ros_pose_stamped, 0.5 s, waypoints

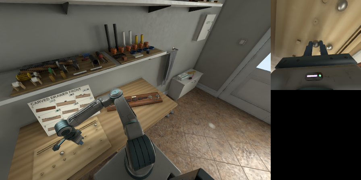R 435 236 49, 0 0 -100, 90 43 0, 23. Base. Camera -14 94 774, 55 -50 -67, -67 -74 0
pose: {position: {x: 0.4348, y: 0.2358, z: 0.0495}, orientation: {x: -0.533, y: -0.846, z: 0.001, w: 0.000}}
gripper: {position: 0.0231}
base: {forward: 0.0000, left: 0.0000, turn_left: 0.000}

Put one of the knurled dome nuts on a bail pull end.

pose: {position: {x: 0.4759, y: 0.1549, z: 0.0874}, orientation: {x: -0.393, y: -0.919, z: 0.000, w: 0.004}}
gripper: {position: 0.0105}
